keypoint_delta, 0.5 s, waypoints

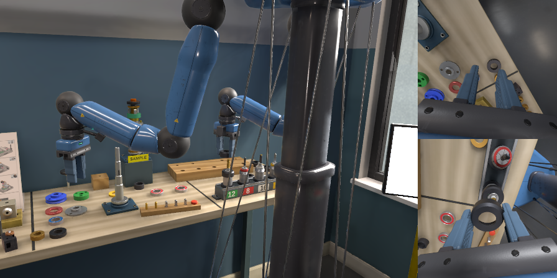R 76 365 1276, 0 100 0, 77 0 -64, 49. L -400 358 957, 1 100 0, -27 0 -96, 30. Base. Camera 548, 0 24 97, 100 -2 0

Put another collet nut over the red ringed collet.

R581502530500501480502501522 L500500500 B500500500
